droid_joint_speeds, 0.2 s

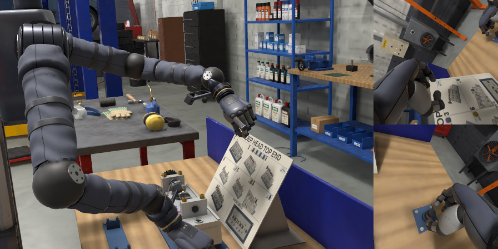R joints -5 47 -43 103 -11 -63 110, 384 -320 836, 12 12 -98, 70 -72 0, 21, tips 15 22 124, 16 73 125, 6 43 74, -10 40 66, -22 39 60. L joints 70 11 -83 66 97 -39 -61, 610 -114 1093, 33 -21 -92, 12 98 -18, 11, tips 17 -28 106, 17 -66 108, 6 -43 74, -9 -40 65, -21 -39 60. Torso joints 900. Base. Camera 53 -1274 1452, 30 92 -23, 95 -32 -5

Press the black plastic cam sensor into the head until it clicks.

[0.01, -0.07, -0.01, -0.12, -0.05, 0.07, 0.01, 0.83, 0.000, 0.009, 0.000, 0.000, -0.010, 0.000, 0.000, 0.000, 0.000, 0.000, 0.000, 0.000, 0.000, 0.000, 0.000, 0.00, 0.00, 0.00, 0.01, 0.00, 0.00, 0.00, 0.87, 0.000, 0.000, 0.000, 0.000, 0.000, 0.000, 0.000, 0.000, 0.000, 0.000, 0.000, 0.000, 0.000, 0.000, 0.000, 0.000, 0.000, 0.000, 0.00]
